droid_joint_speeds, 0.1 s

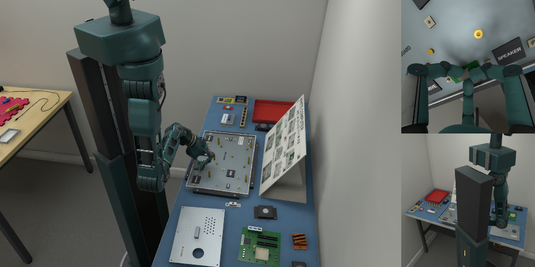R joints -119 -17 115 -43 -75 -116, 43 258 32, 9 11 -99, -53 -84 -14, 13, tips 0 -18 137, 10 6 135, -13 8 136. Torso joints 751. Base. Camera 786 -492 1043, -55 56 -62, 74 67 -5

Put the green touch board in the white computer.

[-0.01, 0.02, 0.05, 0.01, -0.06, -0.05, 1.00, 0.000, 0.000, 0.000, 0.010, 0.005, 0.000, -0.010, 0.005, 0.003, 0.000, 0.000, 0.000, 0.00]
